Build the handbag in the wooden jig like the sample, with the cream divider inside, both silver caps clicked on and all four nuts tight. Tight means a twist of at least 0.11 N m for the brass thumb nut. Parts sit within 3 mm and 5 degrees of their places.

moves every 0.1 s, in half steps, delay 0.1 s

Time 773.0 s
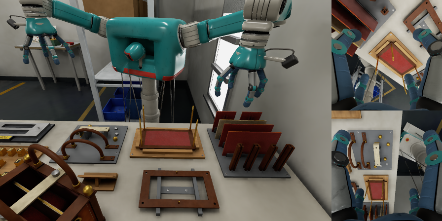C532 R393539396500600500571500570126t500427623i572500623m500572623r428500623e358495459 L552548350499600499500499400097t500557624i554500624m500446624r446500624e592499411

L507520497t500493500i489500500m500511500r511500500
L507520495t500492500i489500500m500511500r511500500
L507520495t500491500i488500500m500512500r512500500
L506520498502500499500t500491500i488500500m500512500r512500500
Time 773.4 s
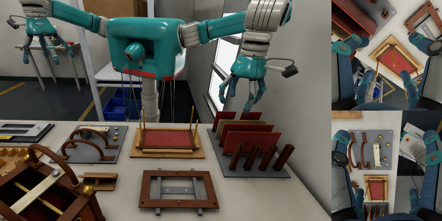C532 R393539396500600500571500570126t500427623i572500623m500572623r428500623e358495459 L553553349499600499500499400078t500549624i542500624m500458624r458500624e592500411

L506520498t500491500i487500500m500513500r513500500
L507520497t500488500i487500500m500513500r513500500
L509520496t500488500i494500500m500506500r506500500
L507520497t500487499i494500499m500506499r506500499
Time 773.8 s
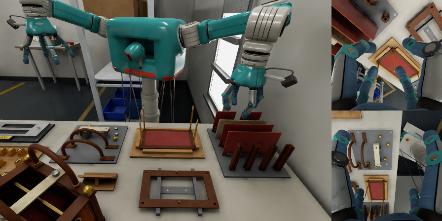C532 R393539396500600500571500570126t500427623i572500623m500572623r428500623e358495459 L554559348500600500500500400053t500538624i528500624m500472624r472500624e592501410

L507520497t500494499
L507520495t500492497i484500494m500516494r516500494
L507520495t500497500i499500500m500501500r501500500
L507520497t500497501
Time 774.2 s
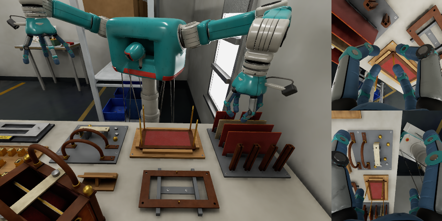C532 R393539396500600500571500570126t500427623i572500623m500572623r428500623e358495459 L556564347500600500500500400035t500527622i521500622m500479622r479500622e592502410

L507520497t500498501
L506518498t500494498i492500497m500508497r508500497
L507520497t500499500i501500500m500499500r499500500
L507520497
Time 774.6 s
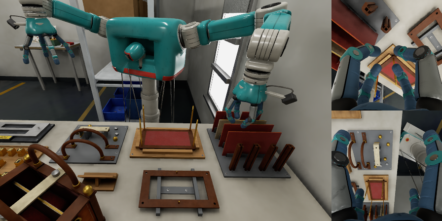C532 R393539396500600500571500570126t500427623i572500623m500572623r428500623e358495459 L557569346500600500500500400030t500523623i521500623m500479623r479500623e592503409

L507520497
L507520497
L507520495
L507520495
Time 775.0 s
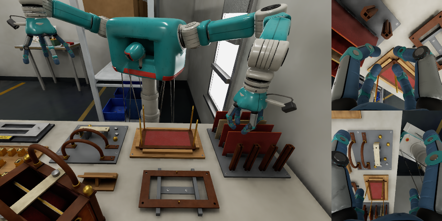C532 R393539396500600500571500570126t500427623i572500623m500572623r428500623e358495459 L559574345500600500500500400031t500523623i522500623m500478623r478500623e592505408

L507520497
L507518497
L507518497
L507520497499502498500
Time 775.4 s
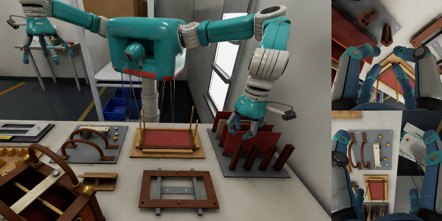C532 R393539396500600500571500570126t500427623i572500623m500572623r428500623e358495459 L560579343500600500500500400031t500523623i522500623m500478623r478500623e591506407

L507520497
L506518498500500500500
L506514498
L504508499
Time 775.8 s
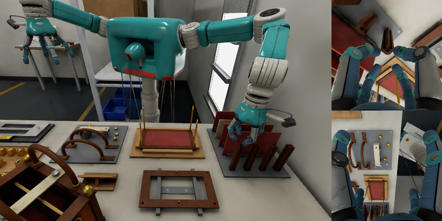C532 R393539396500600500571500570126t500427623i572500623m500572623r428500623e358495459 L562584342500600500499500400031t500523623i522500623m500478623r478500623e590508405

hold
hold
hold
L500504500498498501500
L499514498
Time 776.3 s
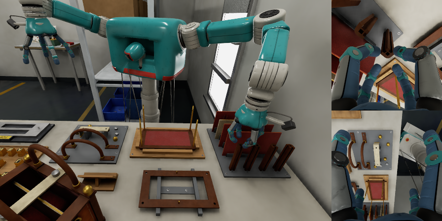C532 R393539396500600500571500570126t500427623i572500623m500572623r428500623e358495459 L562585342500600500499500400031t500523623i522500623m500478623r478500623e590509405

L500522500
L501524502
L501522502
L501516502
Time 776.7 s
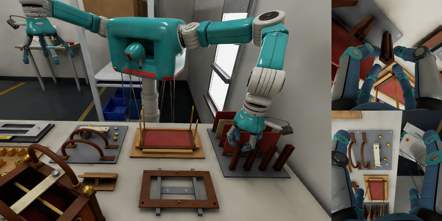C532 R393539396500600500571500570126t500427623i572500623m500572623r428500623e358495459 L562591342500600500500500400031t500523623i522500623m500478623r478500623e590511404

L501508502
hold
hold
Lt500496500i497500500m500503500r503500500
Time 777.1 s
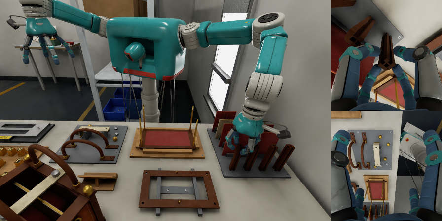C532 R393539396500600500571500570126t500427623i572500623m500572623r428500623e358495459 L562593341500600500500500400031t500523623i522500623m500478623r478500623e589511403

Lt500495500
Li496500500m500504500r504500500
Lt500495500i496500500m500504500r504500500
Lt500495500i496500500m500504500r504500500
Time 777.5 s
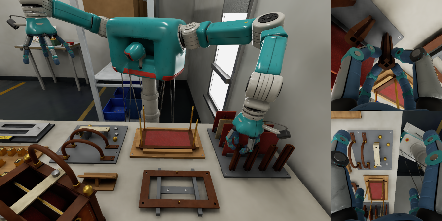C532 R393539396500600500571500570126t500427623i572500623m500572623r428500623e358495459 L562593342500600500500500400024t500518623i519500623m500481623r481500623e589511404

Lt500495500i496500500m500504500r504500500
Lt500495500i496500500m500504500r504500500
Lt500495500i496500500m500504500r504500500
Lt500500499i496500500m500499500r504500500
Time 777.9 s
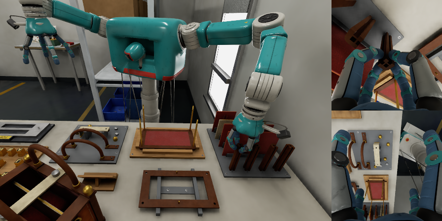C532 R393539396500600500571500570126t500427623i572500623m500572623r428500623e358495459 L562592342500600500500500400015t500513623i515500623m500484623r485500623e589511404

Lt500499500i499500500m500501500r501500500
Lt500492496i491500495m500511495r509500495
Lt500486492i482500489m500520489r518500489
L501496502t500482489i477500485m500525485r523500485
L501486502m500523485
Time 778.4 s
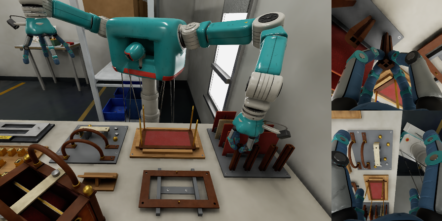C532 R393539396500600500571500570126t500427623i572500623m500572623r428500623e358495459 L562592342500600500500500400012t500512623i513500622m500486623r487500622e589511404

L501470502i479500487
L495452504t500484491m500522486r521500487
L486436507
L468428518
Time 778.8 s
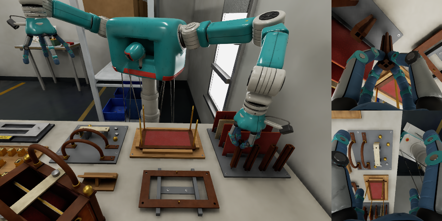C532 R393539396500600500571500570126t500427623i572500623m500572623r428500623e358495459 L561587342500600500500500400011t500511623i512500622m500486622r487500622e590509405

L449428530
L439428536
L435424537
L433424538
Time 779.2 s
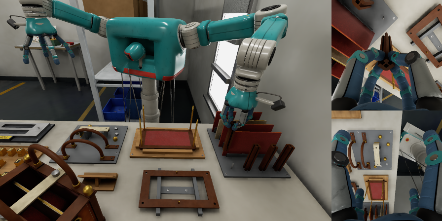C532 R393539396500600500571500570126t500427623i572500623m500572623r428500623e358495459 L551571347500600499500499400011t500511623i512500622m500486622r487500622e591504408

L432428536501500502500
L436430535
L441436535
L445456531e482484487
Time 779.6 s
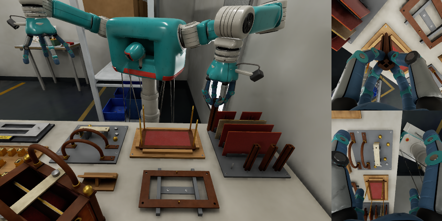C532 R393539396500600500571500570126t500427623i572500623m500572623r428500623e358495459 L537555355499600499500499400011t500511623i512500622m500486622r487500622e589501407

L451478529
L442490534
L428496542
L415498547
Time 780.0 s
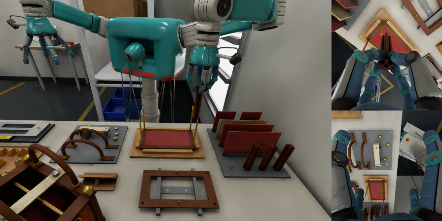C532 R393539396500600500571500570126t500427623i572500623m500572623r428500623e358495459 L524549363499600499500499400011t500511623i512500622m500486622r487500622e585499403

L410498551
L408498551
L408498551e435492458
L407498554e428488461
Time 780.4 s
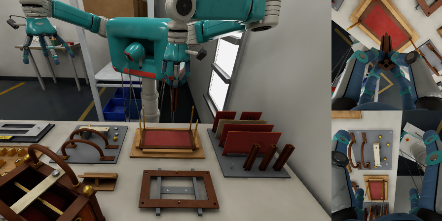C532 R393539396500600500571500570126t500427623i572500623m500572623r428500623e358495459 L505550373500600500500500400011t500511623i512500622m500486622r487500622e575499395

L411498553
L418500548
L428504542
L449506530
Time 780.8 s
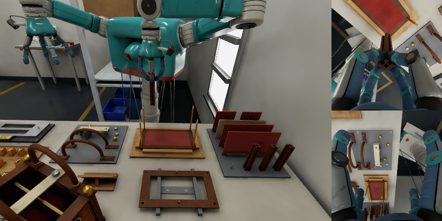C532 R393539396500600500571500570126t500427623i572500623m500572623r428500623e358495459 L485550385500600500500500400011t500511623i512500622m500486622r487500622e558497387

L468504518
L486502509
hold
hold
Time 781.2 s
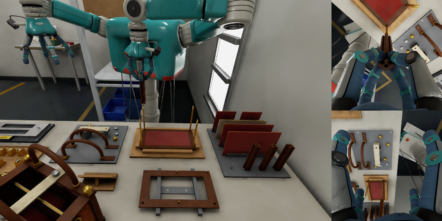C532 R393539396500600500571500570126t500427623i572500623m500572623r428500623e358494459 L477552389500600500500500400011t500511623i512500622m500486622r487500622e550497384

hold
hold
L501502502498498501500
L499506503497496499500
L501510502
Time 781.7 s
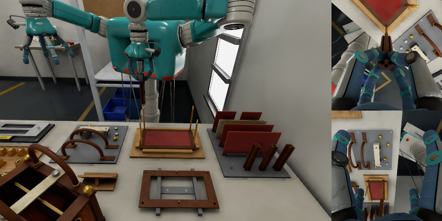C532 R393539396500600500571500570126t500427623i572500623m500572623r428500623e358494459 L477552389499600499501499400011t500511623i512500622m500486622r487500622e550497384

L501514502
L501516502
L501514502
L501512502
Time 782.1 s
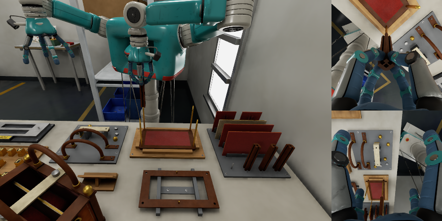C532 R393539396500600500571500570126t500427623i572500623m500572623r428500623e358494459 L477556389500600499502499400011t500511623i512500622m500486622r487500622e549499383

L501510502
hold
hold
hold
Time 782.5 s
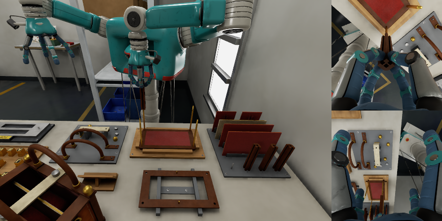C532 R393539396500600500571500570126t500427623i572500623m500572623r428500623e358494459 L477558389500600499502499400011t500511623i512500622m500486622r487500622e549500383

L501508502
L501520504t500484489i480501487r521501487
L501538504
L501550502
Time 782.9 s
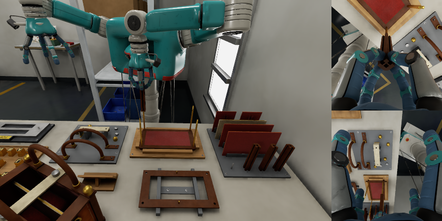C532 R393539396500600500571500570126t500427623i572500623m500572623r428500623e358494459 L477562389500600499502499400011t500511623i512500622m500486622r487500622e549501383

L501558502
L501560502
L503560503e493530494
L501558504e492526495
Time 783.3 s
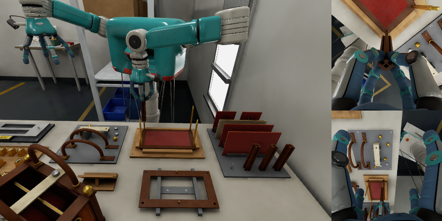C532 R393539396500600500571500570126t500427623i572500623m500572623r428500623e358494459 L477575389500600499502499400011t500511622i512500622m500486622r487500622e548508381

L501548504
L503536501
L501524502
L501516502t500488493i484501491m500517490r516501491
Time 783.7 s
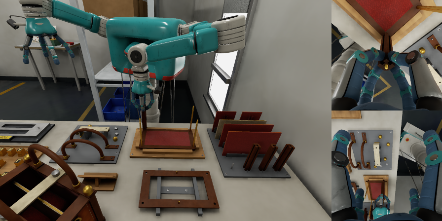C532 R393539396500600500571500570126t500427623i572500623m500572623r428500623e358494459 L477585389500600499502499400011t500511622i512500622m500486622r487500622e547513380

L501508502t500496498i494500497m500506497r506500497
Lt500501500i501500500m500499500r499500500
Lt500502500i502500500m500498500r498500500
Lt500503500i503500500m500497500r497500500
Lt500504500i504500500m500496500r496500500
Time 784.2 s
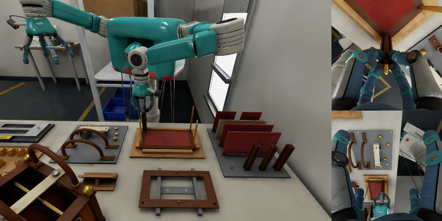C532 R393539396500600500571500570126t500427623i572500623m500572623r428500623e358494459 L477587389500600499502499400015t500513623i514500622m500485623r485500622e546515380

Lt500509500i508500500m500493500r492500500
Lm500495500r494500500
Li505500501r495500501
Lt500502500m500498501
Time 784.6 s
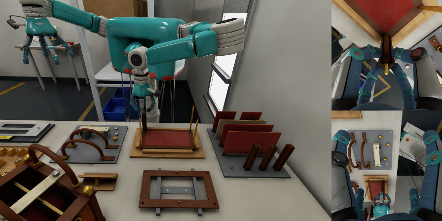C532 R393539396500600500571500570126t500427623i572500623m500572623r428500623e358494459 L477587389500600499502499400028t500521623i520500622m500479623r480500622e546515380

hold
hold
L501484502
L500470500
L502452499498498501500
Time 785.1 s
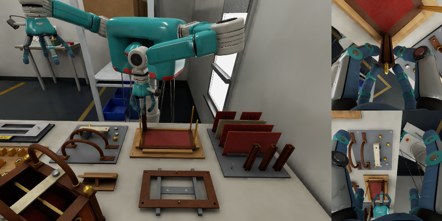C532 R393539396500600500571500570126t500427623i572500623m500572623r428500623e358494459 L477586389500600499502499400032t500523623i523500623m500477623r477500623e546514380

L506440500
L515446494
L526464490
L542482482
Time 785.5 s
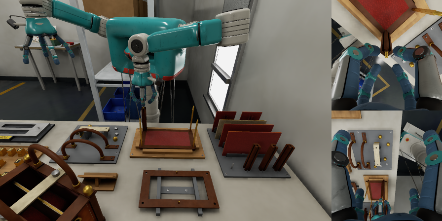C532 R393539396500600500571500570126t500427623i572500623m500572623r428500623e358494459 L478576388500600498503498400032t500523623i523500623m500477623r477500623e550509381

L560494473
L581498465502502499500
L592498461
L595498458e583486546
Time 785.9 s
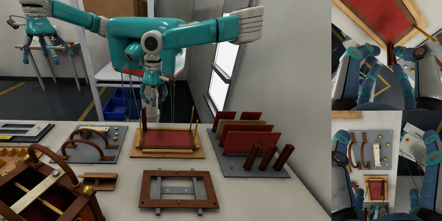C532 R393539396500600500571500570126t500427623i572500623m500572623r428500623e358494459 L491574382500600499502499400032t500523623i523500623m500477623r477500623e563507386

L595498458
L595496458
L597496457500502500500
L595498458
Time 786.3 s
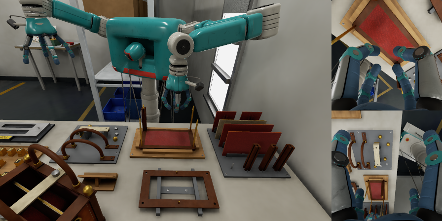C532 R393539396500600500571500570126t500427623i572500623m500572623r428500623e358494459 L512574372500600499502499400032t500523623i523500623m500477623r477500623e580505396

L592498459
L580498464
L572502469
L574508468502502499500
